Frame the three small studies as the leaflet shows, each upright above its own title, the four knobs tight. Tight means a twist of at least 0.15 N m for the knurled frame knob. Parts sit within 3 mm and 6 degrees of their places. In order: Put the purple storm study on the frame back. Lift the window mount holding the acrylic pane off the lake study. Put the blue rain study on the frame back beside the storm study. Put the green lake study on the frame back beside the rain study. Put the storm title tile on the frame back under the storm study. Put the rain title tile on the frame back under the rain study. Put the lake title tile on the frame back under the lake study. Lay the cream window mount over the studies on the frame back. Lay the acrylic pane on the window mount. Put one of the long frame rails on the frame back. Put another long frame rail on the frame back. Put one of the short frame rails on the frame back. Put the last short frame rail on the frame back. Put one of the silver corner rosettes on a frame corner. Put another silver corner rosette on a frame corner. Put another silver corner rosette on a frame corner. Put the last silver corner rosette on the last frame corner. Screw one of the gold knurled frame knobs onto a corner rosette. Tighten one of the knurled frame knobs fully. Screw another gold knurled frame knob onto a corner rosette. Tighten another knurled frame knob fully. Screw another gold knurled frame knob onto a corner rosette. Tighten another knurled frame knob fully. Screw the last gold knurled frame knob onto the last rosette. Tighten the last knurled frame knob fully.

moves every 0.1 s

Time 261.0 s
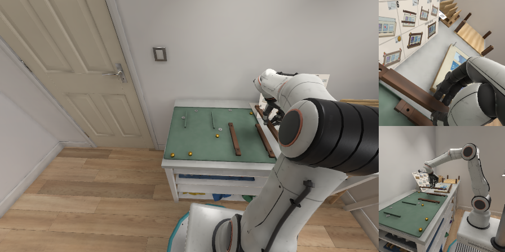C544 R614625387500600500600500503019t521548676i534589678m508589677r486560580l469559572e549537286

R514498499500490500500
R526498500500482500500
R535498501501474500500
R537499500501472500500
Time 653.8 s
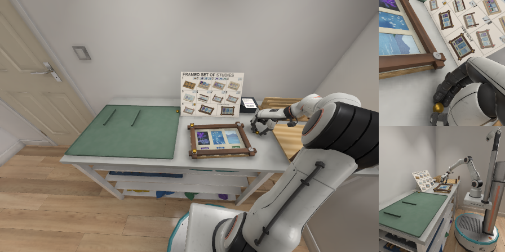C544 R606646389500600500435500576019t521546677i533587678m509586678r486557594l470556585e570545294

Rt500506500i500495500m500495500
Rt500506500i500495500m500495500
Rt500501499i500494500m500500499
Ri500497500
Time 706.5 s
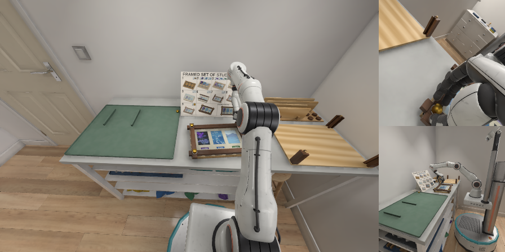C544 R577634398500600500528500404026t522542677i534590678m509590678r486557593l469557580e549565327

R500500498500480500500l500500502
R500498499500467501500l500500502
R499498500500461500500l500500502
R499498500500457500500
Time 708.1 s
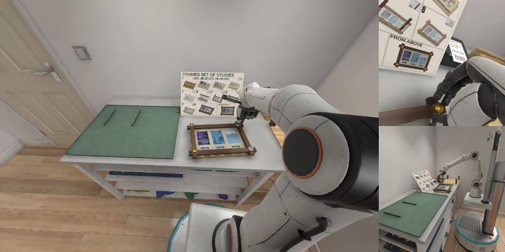C544 R576634398500600499554501584026t522543677i534590678m509590678r486557593l470556585e543533274

R502499499501479500500
R502499499501480501500
R502499499501481501500
R501499499501481501500
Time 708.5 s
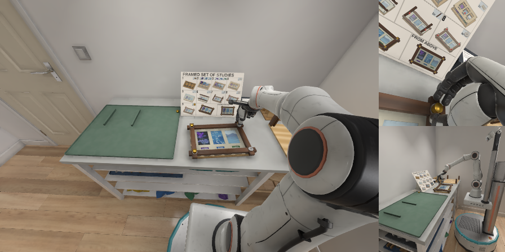C544 R576634398501600499526500597026t522543677i534590678m509590678r486557593l470556585e544533273

R501499499500481501500
R501499499500481501500
R501500499500480501500
R501500499500478501500
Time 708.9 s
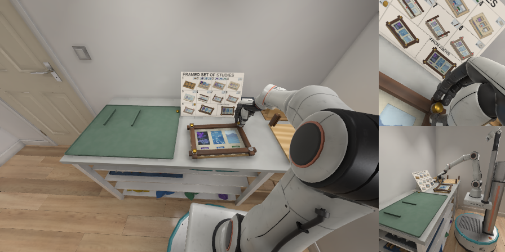C544 R576634398501600499496501600026t522543677i534590678m509590678r486557593l470556585e547534276

R501499499500476501500
R501499499501474502500
R501499499501474502500
R501500499500469501500
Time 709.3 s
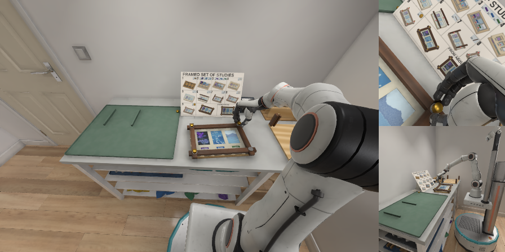C544 R576633398501600501463500593026t522543677i534590678m509590678r486557593l470556585e551536281

R500500500499463501500
R501501500499459502500
R501500499499455502500
R501500499498452501500
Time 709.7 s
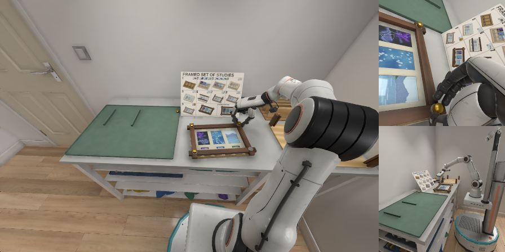C544 R576633398501600502412500548026t522543677i534590678m509590678r486557593l470556585e560543296

R501500499498453501500
R500501499498455501500
R500501500498462501500
R499501500497478501500
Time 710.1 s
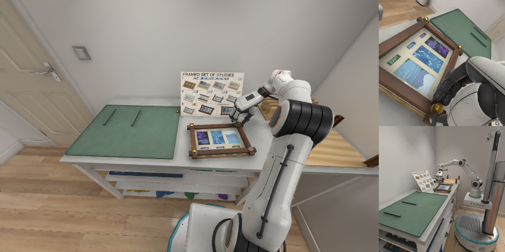C544 R577634398501600502401501489026t522543677i534590678m509590678r486557593l470556585e565555312

R500502499
hold
R500500499
hold
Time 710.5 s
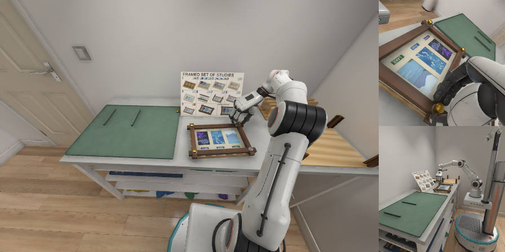C544 R576634398500600500401500487026t522543677i534590678m509590678r486557593l470556585e566558315

hold
Rt500504500i500496500m500496500
Rt500505500i500495500m500495500
Rt500505500i500495500m500495500
Rt500505500i500495500m500495500
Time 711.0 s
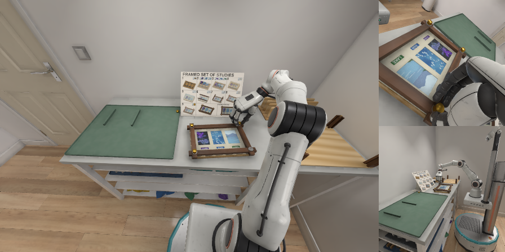C544 R576634398500600500401500487017t522547677i534585678m509586678r486557593l470556585e566558315

Rt500499500i500495500m500495500
Ri500495500m501500500
Ri500495500m500501499
Ri500494500
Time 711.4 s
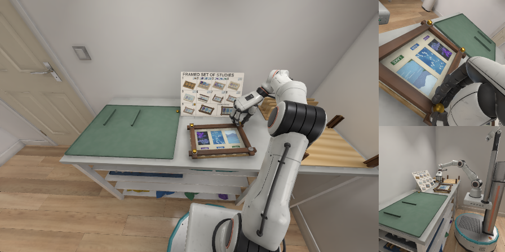C544 R576634398500600500401500487015t522545677i534580678m509585678r486557593l470556585e566558315

Rt500508498i499497499m500495499l500500499
Rt501514496i498495497m500492498r500500496l501500496
R500499499500505500500
R500499499500521500500t501513496i498494497m499493497r500500496l501501496
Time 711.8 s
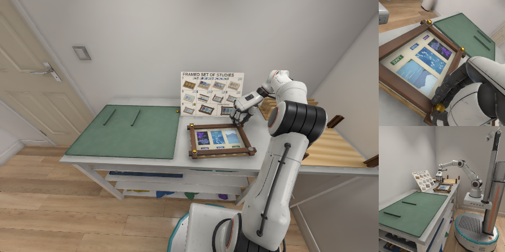C544 R576634398500600500400500490011t522548676i534579678m509583678r486557590l470556581e566557314

R500499499501536500500t501516495i498493497m499491496r500500496l501501496
R500498499501544499500t501518495i498491497m499490496r500500496
R500498500502547499500t501520494i498490497m500489496r499501496l500501497
R500498500502534499500t501522493i498489496m500488495r499501496l500501497
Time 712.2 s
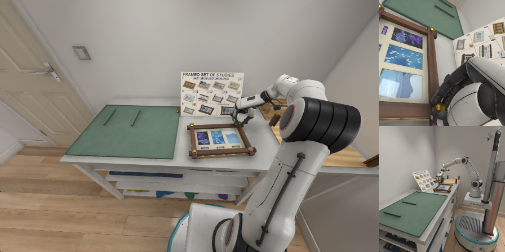C544 R576635398500600498413501548010t523549676i533578678m509583678r486557586l470557577e562545300

R501498499502515500500i498490496r500501496l500501497
R501498499r500501496l500501497
Rl500501497
Rt500519494i498492497r499501499
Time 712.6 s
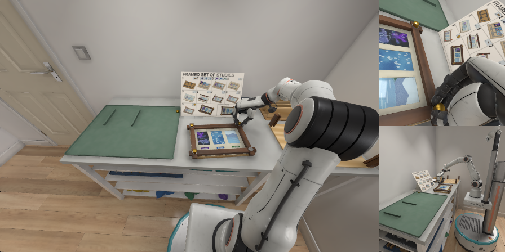C544 R576634398499600499420500560010t523549676i534578677m509583678r486558581l469559573e560543296

R501498500501500499500t500509498i499496499m499495498r500501500l500500501
Rt500499500i500501500m500501500r500500501
hold
Rt500499500i500501500m500502500r500499501
Rt500498500i500501500m500502500
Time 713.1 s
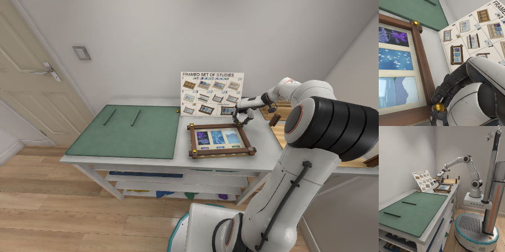C544 R576634398500600500420500560014t523547677i534580678m509585678r486558582l469559574e560543296

Rt500496500i500503500m500504500
Rt499494500i500510500m500505500r500500504l501497504
R500499499t499497500i500510499r500499506l500499505
Ri499507500r500498505l500500505
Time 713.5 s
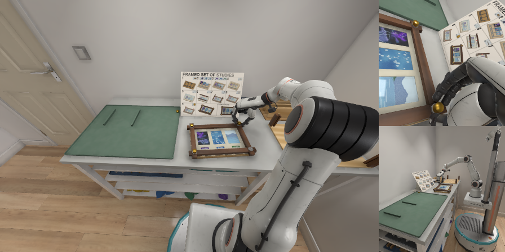C544 R577634398500600500420500560026t522542677i535589678m509590678r486557586l469557578e560543296

Rt499501500i499501500r500498504l500500504
Rr500500503
R500499500t499502500i500499500m500498500r499501505l501498504
Rt500505500i500496500m500494499
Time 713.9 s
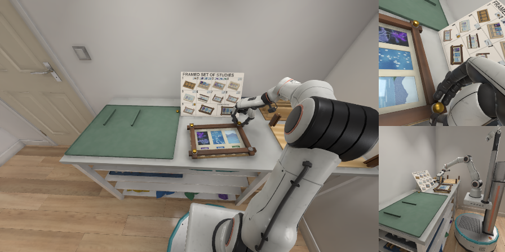C544 R577634398500600500420500560026t521543677i534590678m509590678r486556591l469556582e560543296

Rt500505500i500496500r500501503
Rt500505500i500495500m500495500
Rt500501500i500495500m500496500
Rt500499500i500495500m500495500
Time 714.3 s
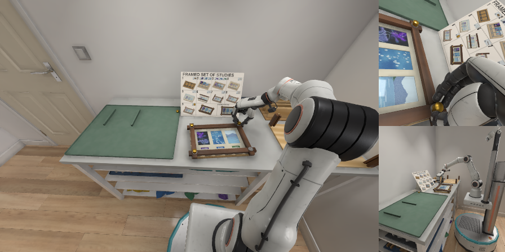C544 R577634399500600500420500560016t522547677i534585678m509584678r486557594l470555584e560543296

Ri500495500m499500500
Rt500507498i499498499m500498499r500500499
Rt501517495i499495498m500494497r500500496l501501497
Rt502522493i498493497m500491496l501501496
Rt502517495m499492496r500500496
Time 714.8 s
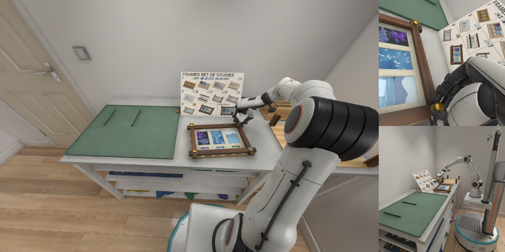C544 R577634398500600500420500560013t521549676i534583678m509583678r486557591l470556582e560543296

R499499500500513500500r500500496l501501496
R499498500500531500500m499492497r500500496
R499498499501539499500t502519494i499492497r500501496l500501497
R499498499501537499500t502521493i498491497m500492497r499501496l500501497
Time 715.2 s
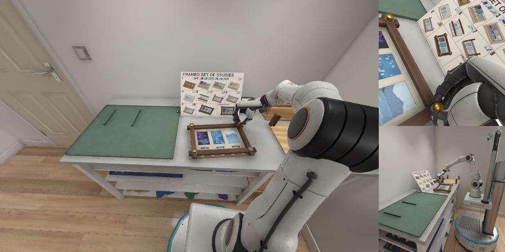C544 R577634399500600499446501584011t521549676i534582678m508581677r486557586l470557577e555538287

R499498500501533499500t503523492i498490496m500491496r499501496l500501497
R499497500502528499500r500501496l500501497
R499497500502516499500r500501497l500501497
Rr500502498
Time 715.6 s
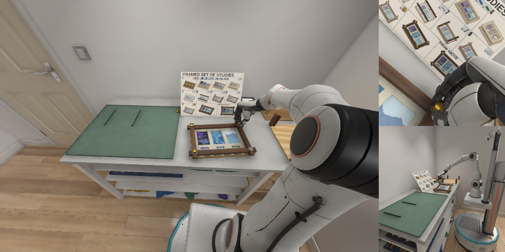C544 R577635398499600500483500599011t520549676i534582677m509581677r486558581l469559573e549535279

R500497501501501499500
Rr499502499
hold
hold
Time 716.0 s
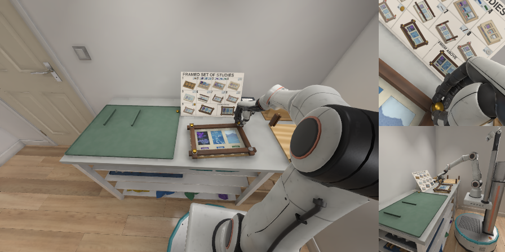C544 R577635398500600500484500599011t520549676i534582677m509581677r486560580l469559572e549535278

R500498500500508499500
R500498500500516499500
R500497501500520499500
R500497501500520500500
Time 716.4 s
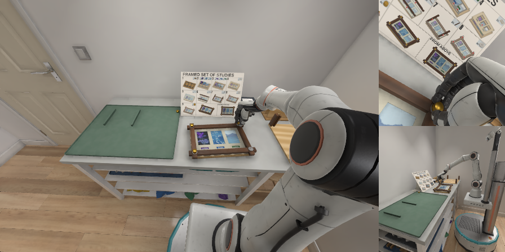C544 R577635398500600499503501600010t521550676i534582677m509581677r485560580l469559572e547534276

R499497501501520499500
R499497501501519499500
R500497501500519499500
R500497501500519499500
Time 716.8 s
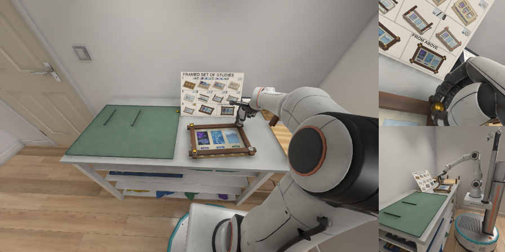C544 R577635398499600500532501595010t520550676i534582677m509581677r485560580l469559572e545533274

R500497501500519499500
R500497501500519499500
R500497501500514499500
hold
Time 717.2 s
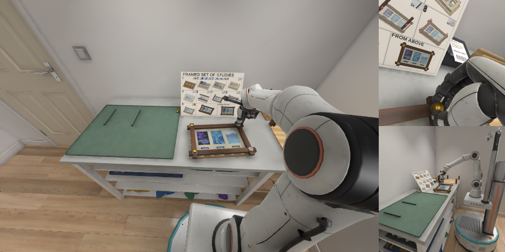C544 R577635398499600500556501583010t520550676i534582677m509581677r485560580l469559572e544533274

R500497501500501499500
hold
hold
R501497501501502500500
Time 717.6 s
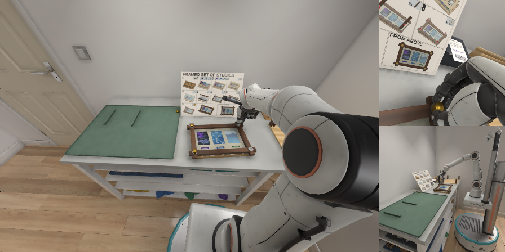C544 R576635398500600499557501582010t520550676i534582677m509581677r485560580l469559572e543534274

R500497501501513500500t505522493r500501499
R500497501500524500500
R500497502500529499500
R500497502500534499500
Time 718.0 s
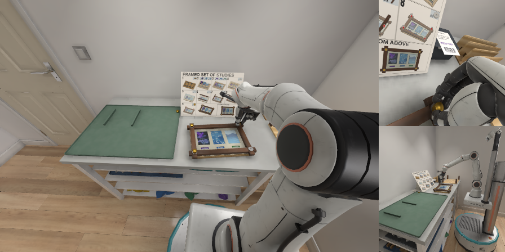C544 R576635398499600500578501562011t521549676i534582677m509581677r486561579l469559572e543534278

R501497501500542499500
R501497501500536499500
R501497501500519498500
R501497501499505499500
